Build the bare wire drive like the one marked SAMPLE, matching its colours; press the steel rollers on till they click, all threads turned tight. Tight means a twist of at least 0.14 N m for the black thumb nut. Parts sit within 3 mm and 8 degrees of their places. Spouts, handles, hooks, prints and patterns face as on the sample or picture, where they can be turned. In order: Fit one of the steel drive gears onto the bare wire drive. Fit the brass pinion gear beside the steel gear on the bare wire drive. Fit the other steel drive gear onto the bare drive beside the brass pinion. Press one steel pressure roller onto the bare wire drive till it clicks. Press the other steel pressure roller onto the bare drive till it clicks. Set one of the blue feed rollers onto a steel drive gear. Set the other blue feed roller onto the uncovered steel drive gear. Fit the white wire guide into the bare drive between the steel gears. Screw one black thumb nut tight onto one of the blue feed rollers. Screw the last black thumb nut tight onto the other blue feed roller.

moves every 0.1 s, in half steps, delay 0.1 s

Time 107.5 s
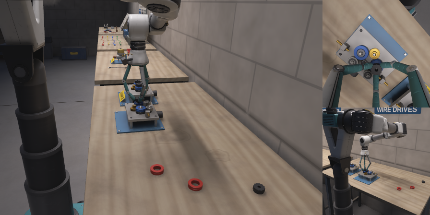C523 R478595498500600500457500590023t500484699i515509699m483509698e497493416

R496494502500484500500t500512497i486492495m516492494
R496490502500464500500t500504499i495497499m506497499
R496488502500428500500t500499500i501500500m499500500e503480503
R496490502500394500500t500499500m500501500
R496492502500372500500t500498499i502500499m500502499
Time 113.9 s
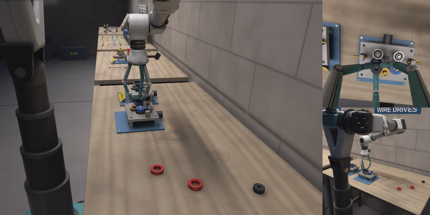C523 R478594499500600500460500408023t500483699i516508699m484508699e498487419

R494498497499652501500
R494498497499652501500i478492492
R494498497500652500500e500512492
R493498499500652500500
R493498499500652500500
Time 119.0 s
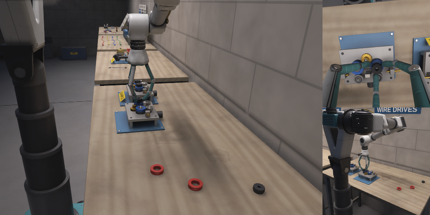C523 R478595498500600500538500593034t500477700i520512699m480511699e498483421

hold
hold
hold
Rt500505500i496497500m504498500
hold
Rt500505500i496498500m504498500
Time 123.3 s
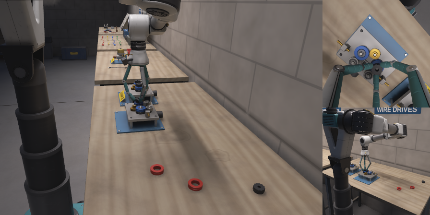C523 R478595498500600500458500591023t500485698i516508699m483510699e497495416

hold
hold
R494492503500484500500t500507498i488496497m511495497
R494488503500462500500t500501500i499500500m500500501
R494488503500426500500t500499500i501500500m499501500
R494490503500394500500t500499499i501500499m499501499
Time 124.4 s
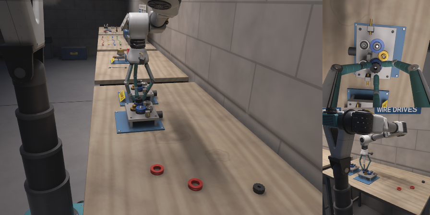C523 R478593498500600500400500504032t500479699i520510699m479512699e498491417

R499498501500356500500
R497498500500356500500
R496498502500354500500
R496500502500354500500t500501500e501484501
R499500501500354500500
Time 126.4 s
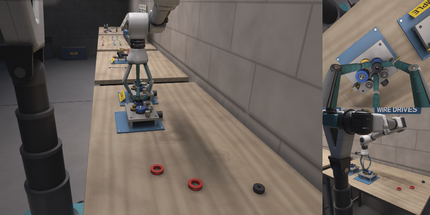C523 R478594498500600500570500572032t500478699i520511699m480511699e498484420

R499508501500414500500i501501500e499502504
R497508503500448500500e499500507
R497504503
hold
hold
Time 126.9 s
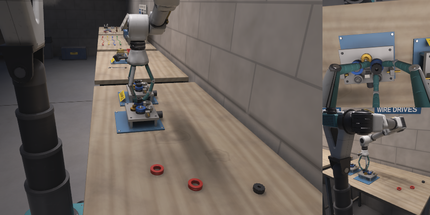C523 R478595498500600500537500593034t500476699i521512699m480511699e498483421

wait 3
Rt500502500i498499500m503499500
Rt500504500i496498500m504498500
Rm504498500
Rt500504500i496498500m504498500
Rt500504501i496498501m500500499
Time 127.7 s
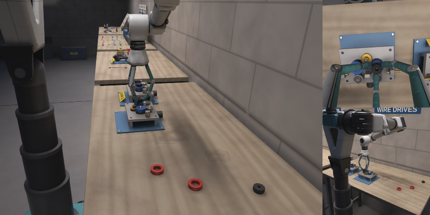C523 R478595498500600500537500593028t500480699i518510699m482510700e498483421

Ri501500500m500500499
Rt500499500i499499499m502499499
Rt500505497i491495496m511494497
Rt500511495i483491494m518490494
Ri484491495m516491495
R497498500500506500500t500510497
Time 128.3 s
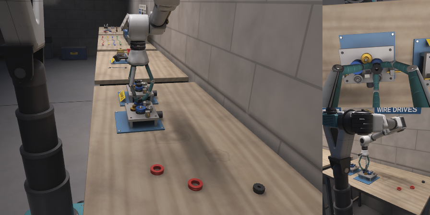C523 R478595498500600500537500593023t500484698i516509699m484509699e498483421

R497498500500546500500
R497498500500590500500
R496498502500626500500
R496498502500642500500
R497498500499650501500
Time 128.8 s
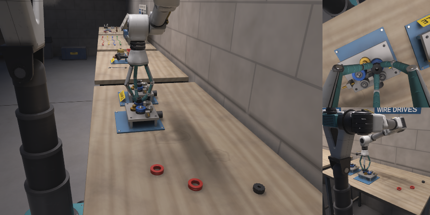C523 R478595498500600500581500558023t500484698i517508699m485510699e498484420

R497498500499652501500i483493494m514489495
R499498501500652500500i481493493e500504497
R497498500499652499500t500512497i479492493m516487494
R497498500499652499500t500514496i477491492m518487493
R499500499500652500500t500515495i476490491m519487492
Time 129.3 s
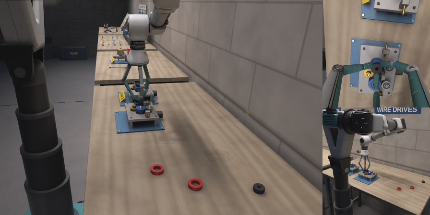C523 R478595498500600500595500469023t500483699i517508699m485509699e498486420

R499500499500652500500
R499498499500652500500
R497498497500652500500
R497498497500654500500e500508494
R497500497500654500500
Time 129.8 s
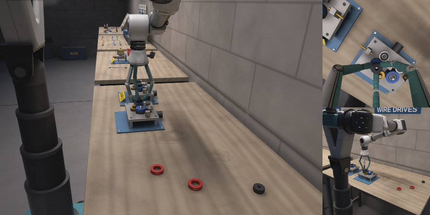C523 R478595499500600501511501401023t500483699i517508699m485508699e498488418

R497498497499652501500
R496498499499652501500i477492491
R496498499499652501500
R496500499499652501500
R496498499499652499500i479491492e500510494
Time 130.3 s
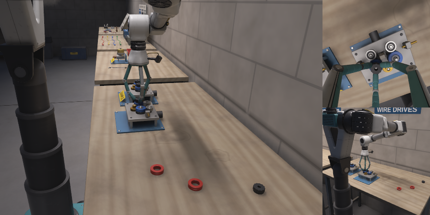C523 R478595498500600501420500441022t500482699i515508699m484507699e498491417

R496498499499652499500
R494498500499652499500
R494498500500652500500m522490491
R496498499500652500500
R496498499499652501500e497520494
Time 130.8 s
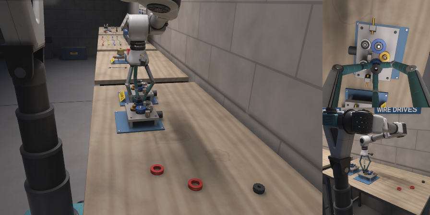C523 R478595498500600500408500539023t500483699i514509699m483508699e497494416

R496498502499646501500i481489492m523490491
R496498502500612500500
R494498500500570500500
R494498500500534500500
hold
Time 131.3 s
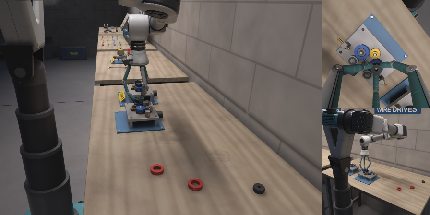C523 R478595498500600500454500589022t500483698i515508699m483509699e497497415

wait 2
R496498502500500500500
hold
R496498502500496500500t500511497i485492495m517491494
R496492502500484500500t500504499i495497498m506497498
R497488500500464500500t500499500i501500500m499500500
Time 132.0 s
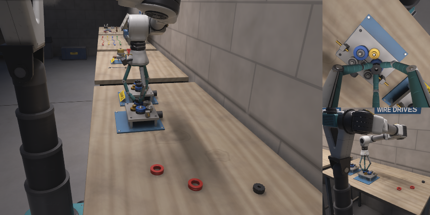C523 R478595498500600500457500590023t500483698i515509699m483509699e497497415

R496488502500428500500t500499500i501500500m499501500
R496490502500394500500t500498500i502500500m499501500
R496494502500372500500t500498500i502501500m499502500
R497498503500360500500t500498500e503476508
R499498501500356500500
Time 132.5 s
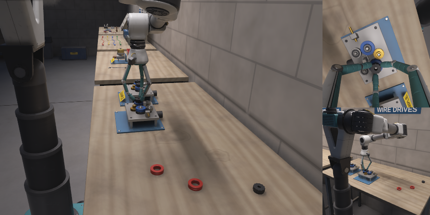C523 R477594498500600500414500551029t500480699i518510699m480510700e498494416

R499498501500354500500
R499498501500356500500
R499500501500354500500
R499498501501354499500
R497498503501354499500
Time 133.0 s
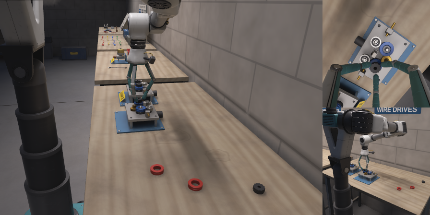C523 R478594498500600500410500455031t500479699i518511699m480511700e498490417

R496498502500354500500t500501499
R497498500500354500500
R497500500500354500500e500484508
R499500501500354500500
R499498501500356500500
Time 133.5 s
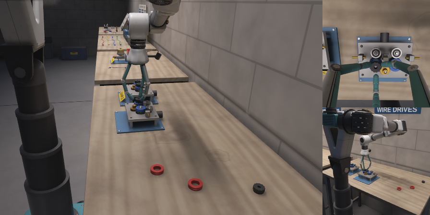C523 R478594498500600500489500401031t500479698i518511699m480511700e498488418

R497498503500356500500
R497498500500354500500
R497498500500354500500t500500501i501500500
R499498501500354500500
R497498503500354500500
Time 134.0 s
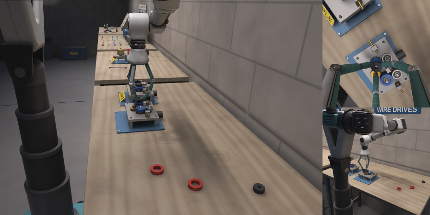C523 R478594498500600500578500437031t500479699i519511699m480511700e498486419

R497498503500354500500
R499498501500354500500e500492503
R499498501500354500500
R499498501500354500500
R497500500500356500500t500499500
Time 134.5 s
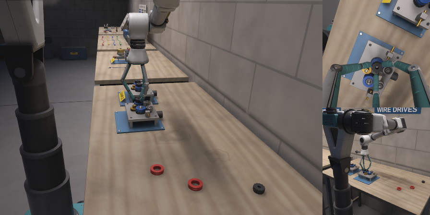C523 R478594498500600500595500531031t500479699i520511699m480511700e498484420

R497500500500360500500t500498500i500501500
R497504500500384500500m500501500
R497508503500414500500t500498500i501501500
R497508503500448500500
Re500496503
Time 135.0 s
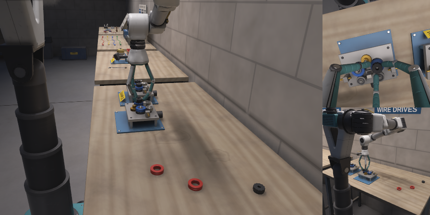C523 R478595498500600500543500590034t500477699i520512699m480512700e498485420

hold
hold
hold
hold
Rt500504501i496498500m505497500
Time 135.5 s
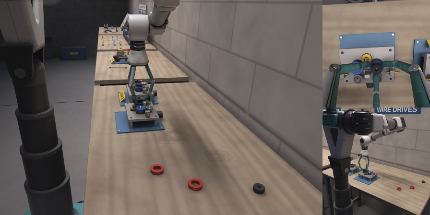C523 R478595498500600500536500593034t500476699i520512699m480512700e498484421

hold
Rt500504500i496498500m505497500
Rt500506499i496497500m500500499
Rt500506500i500499500m500500499
Rt500501500
Rt500504498i492495497m511494497
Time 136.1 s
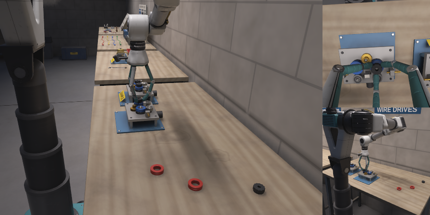C523 R478595498500600500536500593027t500483700i518510700m481511700e498484421

Rt500510496i483491494m519489494
Rt500513495i480490493m521488493
Rt500510497i484493495m516491495
R497498500500524500500
R499498501500568500500m517492494
R499498501500610500500i484494495
R499498501500636500500
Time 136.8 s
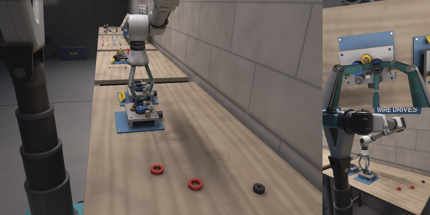C523 R478595498500600500554500584023t500484699i517508699m484510699e498484420

R499498501500646500500i482495494m515490494
R499498501500650500500
R499498501500652500500t500511496i479495493m517488494
R500498500500652500500t500513496i477494492m519487493e500508494
R499498499500654500500t500515495i475493491m521487492
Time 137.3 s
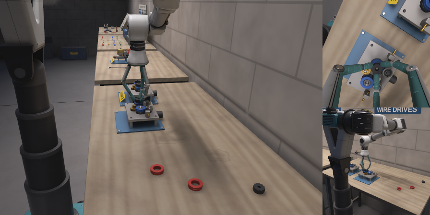C523 R478595498500600500599500511023t500484699i517508699m484510699e498486420

R499498499499654501500
R500498497499652501500
R498498496499652501500
R498498496499650499500e500510494
R498498496499644499500
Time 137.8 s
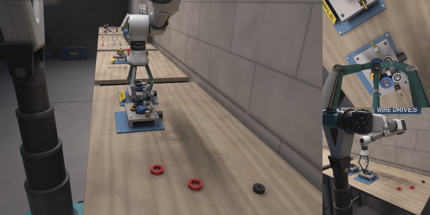C523 R478595499499600501551501414023t500484699i517508699m484509699e498489418

R496498496499632499500i475495491
R496498496500614500500e500504497
R496498496499598501500
R496498496499588501500
R494498497499584501500
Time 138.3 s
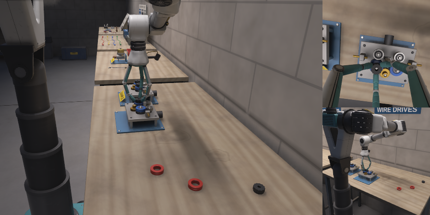C523 R478595499500600500471500404023t500483699i516508699m484509699e498490418

R494498497500584500500
R496498496500584500500m519486492
R496498496500582500500i474497491m517485492
R496498496499582501500m516483492
R496498496497584500500i472500491m515482492
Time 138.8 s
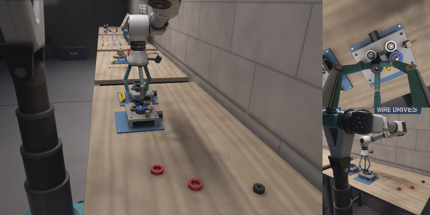C523 R478595499500600501424500435023t500483699i517506699m487512699e498492417

R494498497497576500500
R494498497500560500500i473501492m514479492
R492498500500544500500i475504493m514476492
R492498500500534500500
R493498502500530500500i476505493m512473491
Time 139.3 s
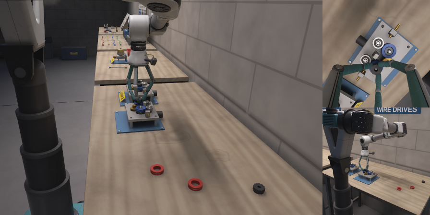C523 R478595498500600500404500473022t500483699i515503698m487515699e498493416

R493498502500528500500
R493498502500528500500
R497498503500498500500t501516495i478507494m512471492
hold
hold
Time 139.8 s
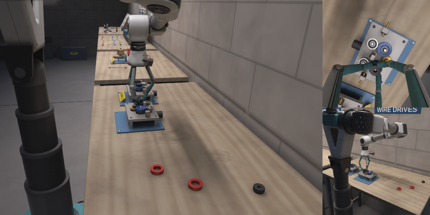C523 R478595497500600500401500484021t500483699i512502698m486515700e498494416

hold
hold
R495496509t500513496i486502496m514480493
R495492509t500505499i494502499m505491498
R493480510t500499500i500501500m499500500
R496464507501498499500t500499500i500501500m498500500
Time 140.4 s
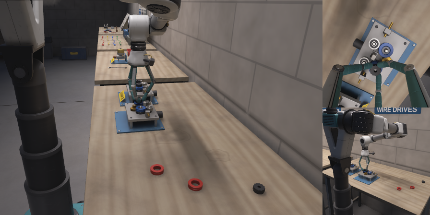C523 R478595497500600500402500481022t500483699i514502698m486516700e498493416

R504442493514494488500t500499499i500502499m497500500
R516432468525492476500t500498500i500501499m497501500
R537446434533488465500t500496501i506505501m497499500
R556464405534484458500i506506502m497497500
R570488387528482452500t500498500i504506501m498496499e487464341
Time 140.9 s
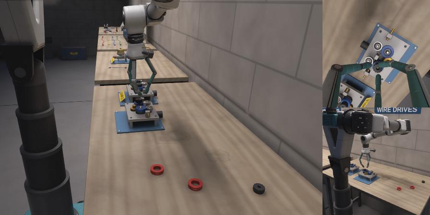C523 R483585493513598513404516478029t500479699i517506698m482516700e499485400

R576502380522482447500t500499500i502504501e477476345
R576512380515482443500t500499500e469492360
R576514383509484440500m500499500e464504371
R578516384499484445500i500501500e462504391
R581516387488486451500e467496406
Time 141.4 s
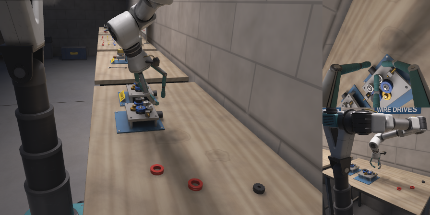C523 R501586470545585529420552471033t500477699i520511700m480512699e493483372

R585514388477486463500e469482428
R587514389471488473500e472472442
R588514388467488480500e469474436
R588514388464488486500e465484432
R589514386463488487500e459500426
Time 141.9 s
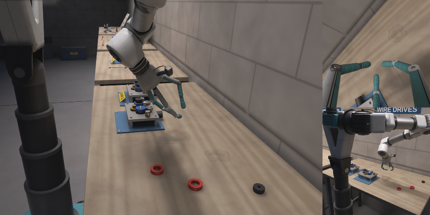C523 R519589446560577522437563455033t500477699i520511700m480512699e487479359

R589512386463488490500e456506429
R589512386464488494500e458502436
R591512385465486503500e461494445
R593512385465486514500e470486456
R595510386467486527500e478486468
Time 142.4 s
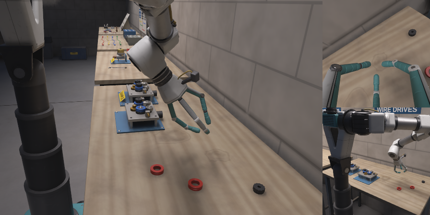C523 R536592425562578509444553437033t500477699i520511700m480512699e481479349

R596508388472484539500e490480488
R599506387476484549500
R605504390484482553500e509510514
R605510396491482554500e516546523
R591522408498484555500e530576544
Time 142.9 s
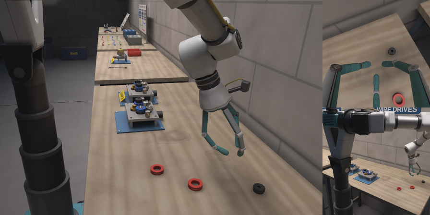C523 R556596398535593497441520422033t500477699i520512700m480512699e480478348

R572532425502486554500
R548534452506488546500
R527530476506492535500
R511518491505496521500
hold
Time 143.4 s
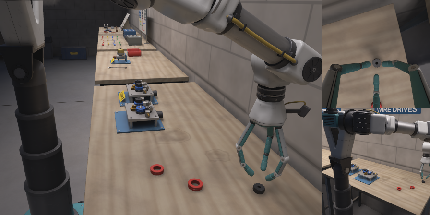C523 R566603386503600499444501417033t500477699i520512700m480512699e487492361

hold
hold
hold
hold
R496508502t500497500i502501500m497501500
R496520502
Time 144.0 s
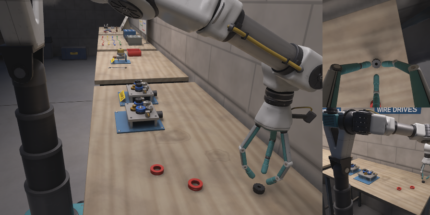C523 R566604386500600500444500417033t500477699i520512700m480512699e488493362

R496536502i502501500
R497544500
R497542500
R497532503
R497518503
